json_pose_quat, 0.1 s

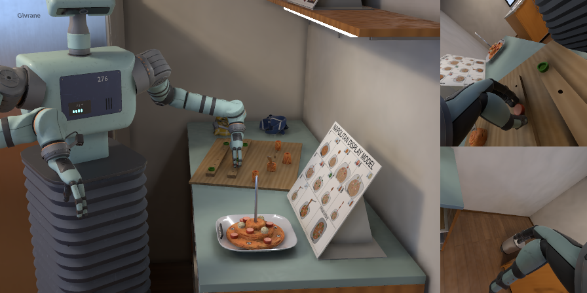R 419 -204 216, 0 0 -100, 100 0 0, 81, tips 13 -10 103, 18 89 104, 3 90 105. L 27 578 36, 0 0 -100, -88 47 0, 28, tips 13 -18 105, 18 -59 106, 3 -59 106. Base. Camera 1555 -618 752, -76 56 -32, 59 81 0
{"right": {"position": [0.419, -0.204, 0.216], "rotation": [0.001, -0.707, -0.707, 0.000], "gripper": 0.081, "thumb": [0.013, -0.010, 0.103], "index": [0.018, 0.089, 0.104], "middle": [0.003, 0.090, 0.105]}, "left": {"position": [0.027, 0.578, 0.036], "rotation": [0.000, 0.516, -0.857, 0.001], "gripper": 0.028, "thumb": [0.013, -0.018, 0.105], "index": [0.018, -0.059, 0.106], "middle": [0.003, -0.059, 0.106]}, "base": [0.000, 0.000, 0.000]}

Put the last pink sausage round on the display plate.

{"right": {"position": [0.419, -0.203, 0.216]}, "left": {"position": [0.026, 0.578, 0.035], "gripper": 0.016, "thumb": [0.013, -0.025, 0.105], "index": [0.018, -0.052, 0.106], "middle": [0.003, -0.053, 0.106]}}
